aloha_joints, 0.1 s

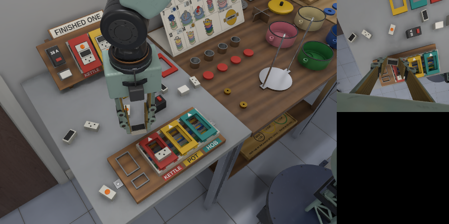R joints 41 43 103 -1 33 -106, 620 -517 112, 1 -2 -100, -91 41 -1, 42. Torso joints 146. Base. Camera 829 -112 747, -38 -48 -79, -80 61 1
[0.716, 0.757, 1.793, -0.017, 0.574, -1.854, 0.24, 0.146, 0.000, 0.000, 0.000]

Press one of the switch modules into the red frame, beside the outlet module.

[0.684, 0.726, 1.871, 0.002, 0.543, -2.134, 0.19, 0.146, 0.000, 0.000, 0.000]
